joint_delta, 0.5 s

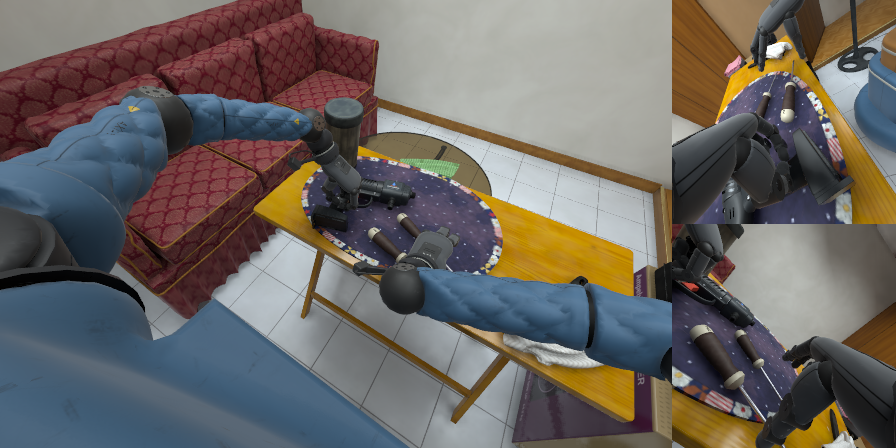R joints 79 -3 -114 91 -164 92 -72, 510 62 815, 37 -13 -92, 93 3 37, 96, tips 17 -13 122, 29 106 123, 6 107 125, -18 107 121. L joints 82 47 -101 66 -58 54 108, 561 319 792, -5 10 -99, -24 96 11, 0, tips 18 -37 107, 24 -53 108, 6 -44 69, -13 -41 61. Torso joints 338. Camera 130 44 1335, 53 35 -77, 55 -83 0

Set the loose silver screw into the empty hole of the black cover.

R500500500500500501500500t500500500i500500500m500500500r500500500 L515436476414498586533500t500498499i500502499m500500501r500500500
